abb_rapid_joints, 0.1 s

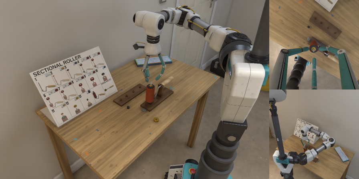R joints 102 51 -83 118 -81 99 0, 412 -147 975, 0 0 -100, -38 -93 0, 45, tips 0 -28 199, 24 14 199, -26 16 199. Torso joints 286. Base. Camera 240 731 1555, 23 -77 -59, -96 -29 1
MoveAbsJ [101.9,51.0,-83.1,118.4,-80.5,98.7,0.5], vmax, fine, tool0;
g_MoveTo 44.8;
Set_thumb [0.0,-28.5,199.4];
Set_index [24.1,13.5,199.3];
Set_middle [-25.8,15.7,199.5];
Set_torso [286.2];
Set_base [0.0,0.0,0.0];

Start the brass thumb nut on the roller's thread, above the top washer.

MoveAbsJ [103.0,49.1,-81.4,118.3,-78.5,100.4,-7.8], vmax, fine, tool0;
g_MoveTo 43.8;
Set_thumb [0.0,-28.5,199.3];
Set_index [24.6,13.6,199.4];
Set_middle [-24.7,14.5,199.4];
Set_base [0.0,-0.1,0.0];
